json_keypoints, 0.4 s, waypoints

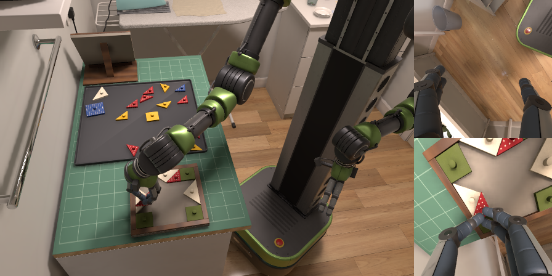R 686 -109 70, 0 0 -100, -63 78 0, 0, tips 0 -6 145, 12 7 147, -12 3 146. L 213 240 20, 36 24 -90, -89 -20 -41, 126, tips 0 75 145, 12 -74 147, -12 -74 147. Base. Camera 895 369 870, -47 -50 -73, -76 64 5
{"right": {"points": [686.3, -108.0, 189.6, 692.7, -116.4, 69.7, 680.1, -100.8, 69.6], "thumb": [0.0, -6.4, 145.2], "index": [11.5, 7.4, 146.8], "middle": [-11.5, 3.4, 146.1]}, "left": {"points": [169.0, 211.3, 128.4, 148.0, 225.3, -9.8, 277.6, 255.0, 50.7], "thumb": [0.0, 75.2, 145.4], "index": [11.5, -74.1, 146.5], "middle": [-11.5, -74.1, 146.5]}, "base": [0.0, 0.0, 0.000]}

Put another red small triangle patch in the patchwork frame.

{"right": {"points": [686.2, -98.1, 185.3, 693.0, -105.8, 65.4, 680.3, -90.4, 65.3], "thumb": [0.0, -2.8, 143.3], "index": [11.5, 2.8, 145.0], "middle": [-11.5, 1.5, 144.8]}, "left": {"points": [169.1, 210.8, 128.5, 147.9, 225.0, -9.6, 277.6, 254.6, 50.8]}, "base": [0.2, 0.0, 0.000]}
